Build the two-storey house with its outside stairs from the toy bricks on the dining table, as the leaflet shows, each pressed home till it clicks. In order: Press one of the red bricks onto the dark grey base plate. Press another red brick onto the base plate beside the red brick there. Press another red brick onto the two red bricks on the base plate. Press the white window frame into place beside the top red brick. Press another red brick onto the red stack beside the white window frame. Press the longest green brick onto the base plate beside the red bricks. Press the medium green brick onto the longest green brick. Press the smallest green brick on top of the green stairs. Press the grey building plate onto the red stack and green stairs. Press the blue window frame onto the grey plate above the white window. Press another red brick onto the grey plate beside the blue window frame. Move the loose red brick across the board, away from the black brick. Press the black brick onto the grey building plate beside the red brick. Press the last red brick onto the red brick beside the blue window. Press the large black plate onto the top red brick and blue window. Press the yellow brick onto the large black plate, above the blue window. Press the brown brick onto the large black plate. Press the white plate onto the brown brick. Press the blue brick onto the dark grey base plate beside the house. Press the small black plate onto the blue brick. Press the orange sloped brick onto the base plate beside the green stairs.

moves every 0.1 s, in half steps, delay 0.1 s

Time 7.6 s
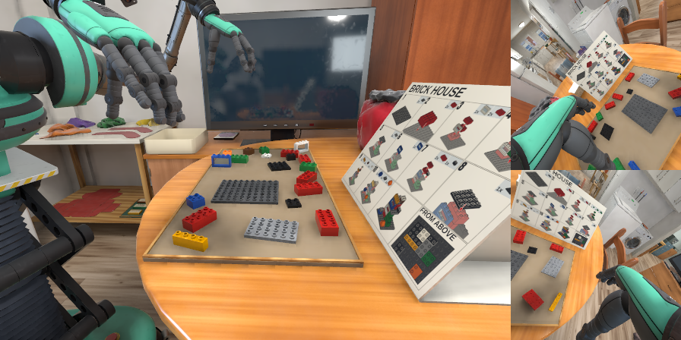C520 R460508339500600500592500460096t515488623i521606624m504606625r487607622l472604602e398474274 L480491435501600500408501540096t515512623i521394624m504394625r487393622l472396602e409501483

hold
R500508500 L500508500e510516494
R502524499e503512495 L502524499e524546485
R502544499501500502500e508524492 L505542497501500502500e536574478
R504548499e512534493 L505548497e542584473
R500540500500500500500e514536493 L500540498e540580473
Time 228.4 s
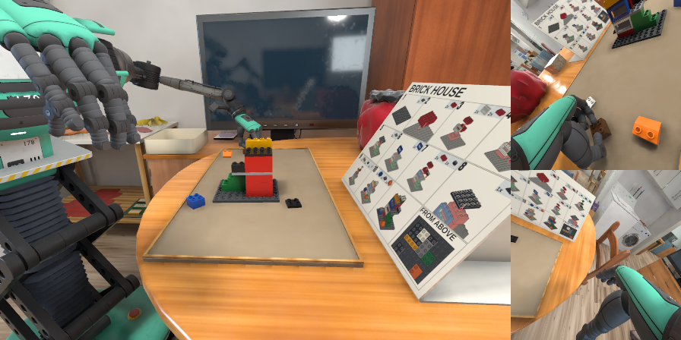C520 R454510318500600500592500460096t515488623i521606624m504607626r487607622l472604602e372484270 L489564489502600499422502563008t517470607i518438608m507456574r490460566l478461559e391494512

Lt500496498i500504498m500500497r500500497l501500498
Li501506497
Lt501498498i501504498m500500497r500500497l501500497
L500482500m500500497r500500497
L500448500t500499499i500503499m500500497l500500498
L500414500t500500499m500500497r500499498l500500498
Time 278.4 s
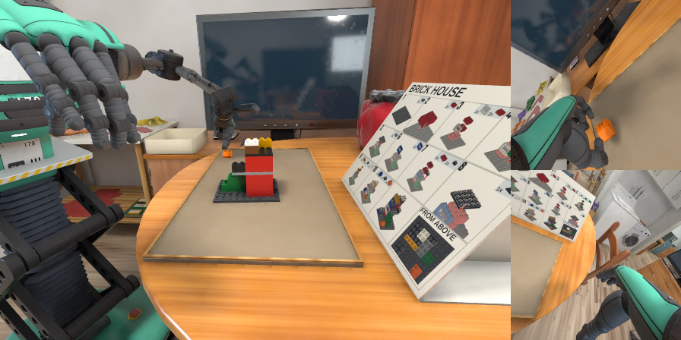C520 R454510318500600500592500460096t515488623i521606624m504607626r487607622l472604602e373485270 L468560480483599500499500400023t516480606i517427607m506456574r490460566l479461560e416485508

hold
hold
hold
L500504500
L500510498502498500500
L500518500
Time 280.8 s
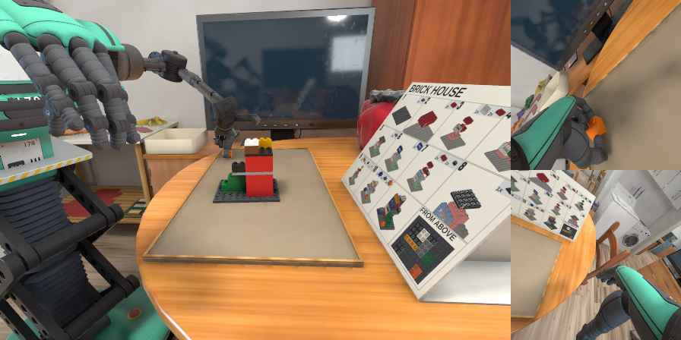C520 R454510318500600500592500460096t515488623i521606624m504607626r487607622l472604602e373485270 L469568480483599501500501400015t517475606i518433607m506456571r490460564l478461558e419486507

Lm500500497l501500498
Lm500500497r500500497l500500498
Li503515493m501500497l500500498
Lm501500497r500499497l500500498
hold
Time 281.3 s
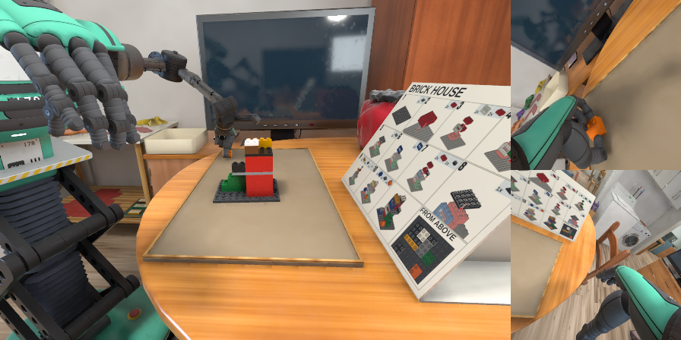C520 R454510318500600500592500460096t515488623i521606624m504607626r487607622l472604602e373485270 L469567480483599501500501400015t517475607i517433608m506456566r490460559l479460554e419486507

L501500496500504500500m500499498l500499498
L503486478500516500500
L507474454500530500500r499499499
L512472429500544500500t500490495i501511495m500499499l500499499
L513482415500556500500t500494497i500507497r500499499
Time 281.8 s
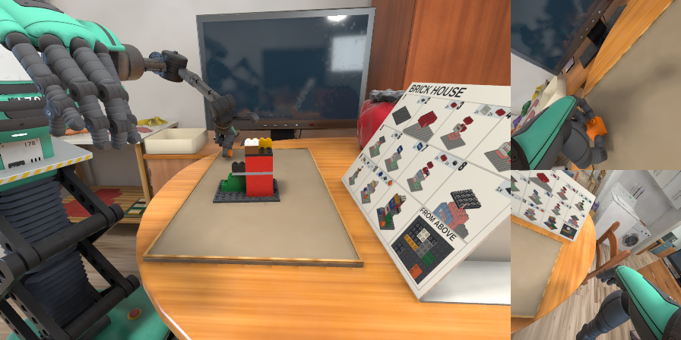C520 R454510319500600500592500460096t515488623i521606624m504607626r487607622l472604602e373485270 L469565476483599502490500401016t517475607i518433608m507455563r490459557l478459552e420486506

L515492407500562500500i501507497r500499499
L515496407500564500500r500498499
L513498406500562500500e544506474
L513498406498562500500t500493497i501508497e539502475
L515496407498562500500
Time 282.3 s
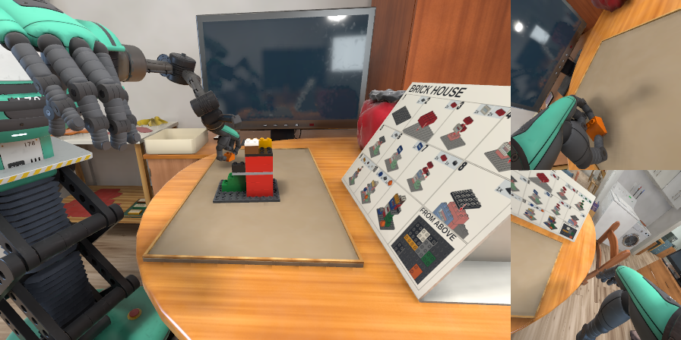C520 R454510319500600500592500460096t515488623i521606624m504607626r487607622l472604602e373485270 L473563454486598511441501419016t517475607i517433608m507454562r490457556l478458551e430489501

L513498408500564500500
L513496406500564500500t501492496i502509496
L513496408498562500500t501490495i502510495
L512498410498560501500t501489495i502512495
L513498415498558500500t500487494i502513495
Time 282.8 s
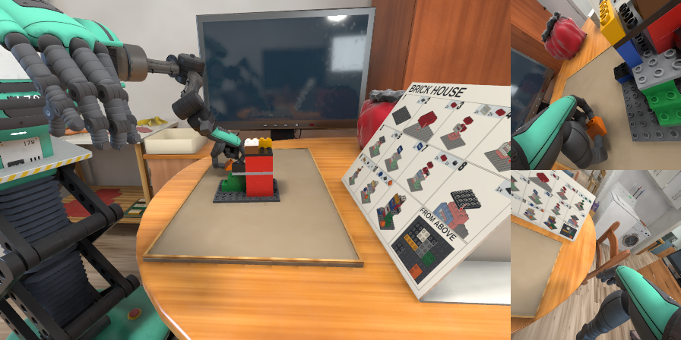C520 R454510318500600500592500460096t515488623i521606624m504607626r487607622l472604602e372484270 L477562430494598517408501462016t518475607i518433608m507454562r490457556l478458551e439491493

L512498427498550500500t500486493i502514494
L510500445498538500500e517496484
L505506470498522500500
L502508490
L498508500t500490495i502511496
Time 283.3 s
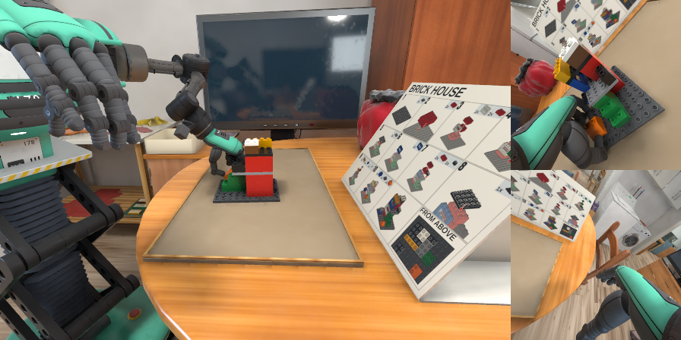C520 R454510318500600500592500460096t515488623i521606624m504607626r487607622l472604602e372484270 L480562414500598518400500499016t517475607i517433608m507454562r490457556l478458551e444491488

L500506502t500494497i501507498
hold
L500502500i501507497
hold
hold
hold
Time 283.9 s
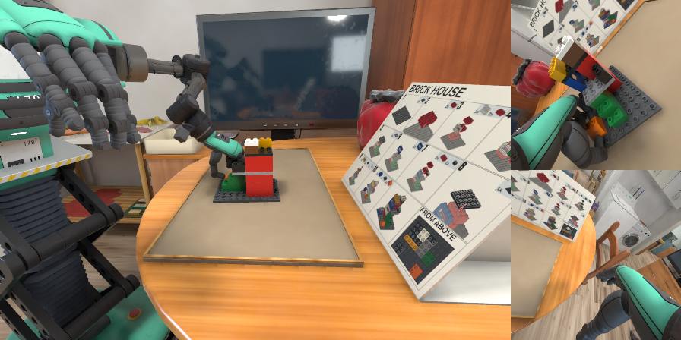C520 R454510318500600500592500460096t515488623i521606624m504607626r487607622l472604602e372484270 L480564414500599517400501500016t517475607i517433608m507454562r490457556l478458551e444492488

L500500500500500502500
L498502500498500501500
L500504500
L498506500
L498506500
hold
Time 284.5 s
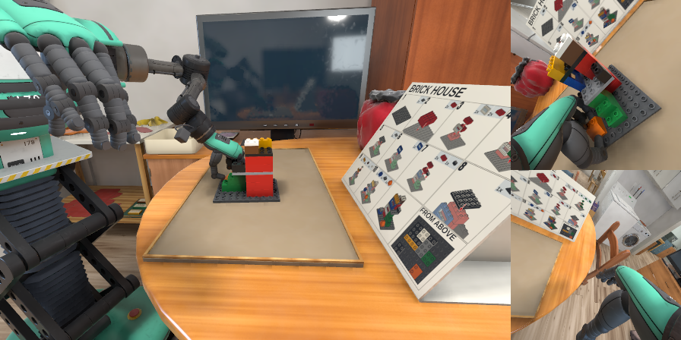C520 R454510318500600500592500460096t515488623i521606624m504607626r487607622l472604602e372484270 L479564414500599516400500500016t517475607i517433608m507454562r490457556l478458551e444492488

Lt500493496
L500502498t500491496i502509497
L502502499t500490495i502511496
L504502501t500489495i502512495
L501502504t501487494i502513494
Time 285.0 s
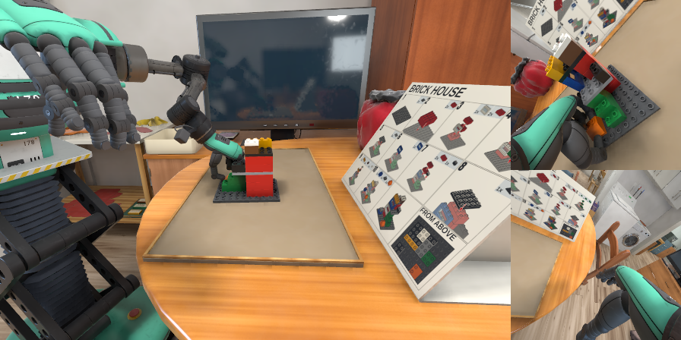C520 R454510318500600500592500460096t515488623i521606624m504607626r487607622l472604602e372484270 L479565413500599516400500500016t517475607i518433608m507454562r490457556l478458551e445492487

L499502506t501486494i502515494
L497502503
L496502499t501488495i502513495
Lt501487494i503514494
L500502498t501486493i503515493
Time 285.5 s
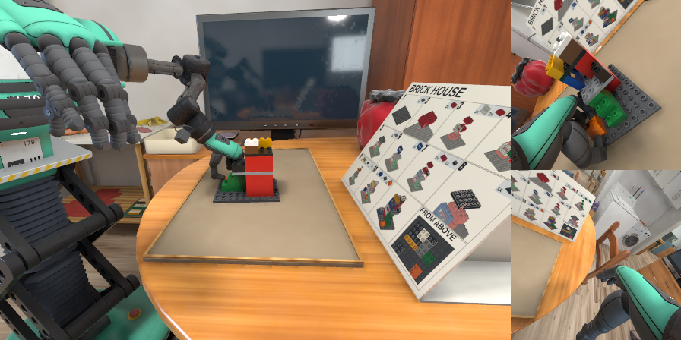C520 R454510318500600500592500460096t515488623i521606624m504607626r487607622l472604602e372484270 L479565414500599516400500499016t517475607i517433608m507454562r490457556l478458551e444492488

L500506500498500501500
L500512500496500501500
L500518500489500501500
L500522500484500500500
L500520502481500501500
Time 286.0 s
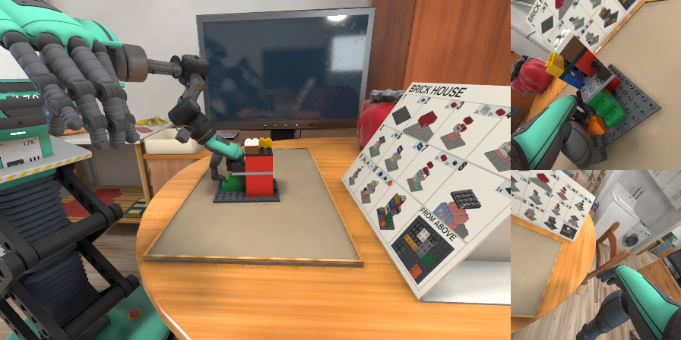C520 R454510319500600500592500460096t515488623i521606624m504607626r487607622l472604602e372484270 L479566414500599511400500499016t517475606i518433608m507454562r490457556l478458551e443492489

L500522502481500501500t501486495
hold
L500520500495500503500
hold
L500520500
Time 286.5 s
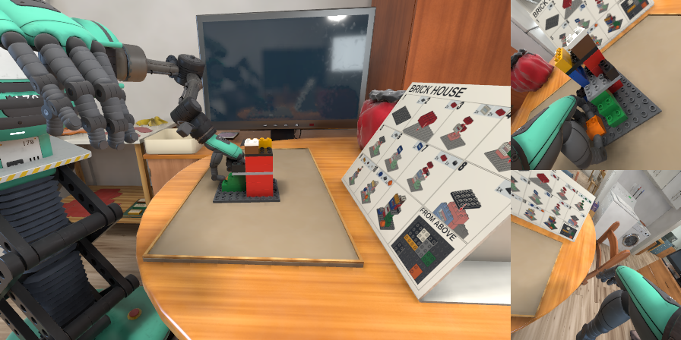C520 R454510319500600500592500460096t515488623i521606624m504607626r487607622l472604602e372484270 L479566414501600500400501499016t517475606i518432607m507454562r490457556l478458551e439492493

hold
L500518500t501493498i501508497
L500510502t499500500i500501500
L501504502t500501500i500499500
L501498502t500502500
L500488502t500503501i500497501
L500478500t500504500i500497501
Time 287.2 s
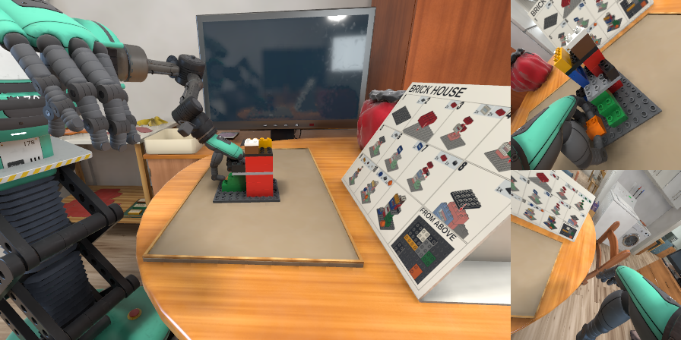C520 R454510318500600500592500460096t515488623i521606624m504607626r487607622l472604602e372484270 L479566414499600500400499499017t517476605i518432606m507454562r490457556l478458551e438492494

L500472500t499504500i499494500m500501504r500502504l500501503
L500472500i499496500m500501506r500501503
L502464507t500502501m500500506r500502507l501502506
L508452517m499500506r500501504l500501503
L516444535m499501505r500500504l500500503
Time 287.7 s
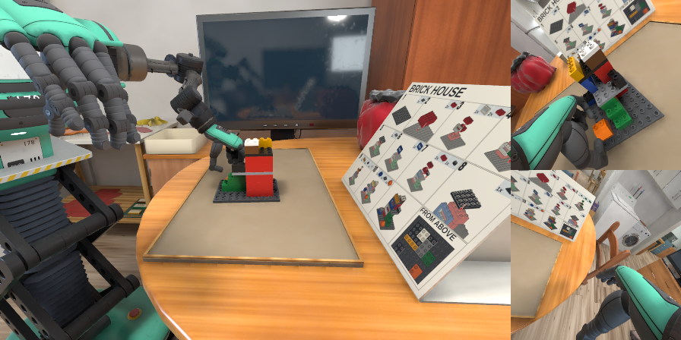C520 R454510318500600500592500460096t515488623i521606624m504607626r487607622l472604602e372484270 L480559414499600500400499499025t516481606i517426607m507455568r490458560l478460555e437490495

L524442551m500501504r500500502l500500502
L525448558r500500502
L522458551r500500502l501500501
L514472534m500500501r500500501l501500501
Lr500501501
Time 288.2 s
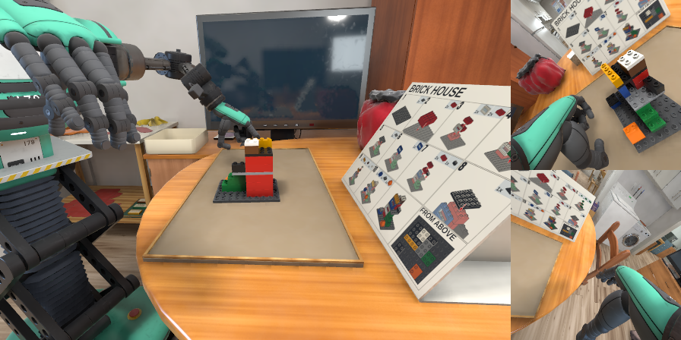C520 R454510319500600500592500460096t515488623i521606624m504607626r487607622l472604602e372484270 L485546427500600500400500499025t516481607i516426607m506456574r490459565l478460558e426486503

L501496504r500501501
L500500500l500501501
hold
hold
hold
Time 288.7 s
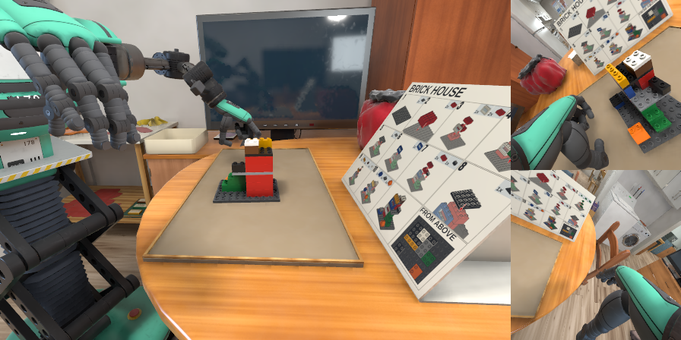C520 R454510318500600500592500460096t515488623i521606624m504607626r487607622l472604602e372484270 L485545428500600501400500499025t516481607i516426607m506456574r490460566l479461560e424486504

hold
hold
hold
hold
hold
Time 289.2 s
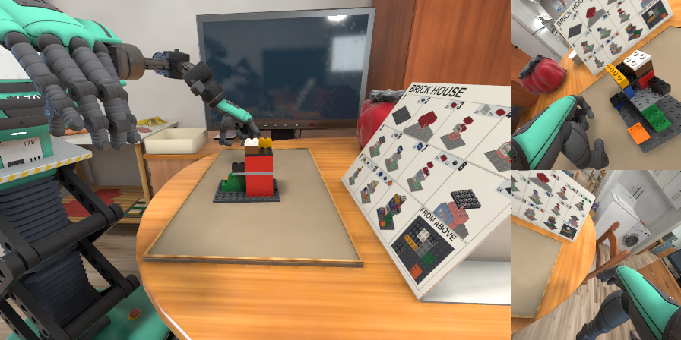C520 R454510318500600500592500460096t515488623i521606624m504607626r487607622l472604602e372484270 L485545428500600501400500499025t516481607i516426607m506456574r490460566l479461560e424486504

done
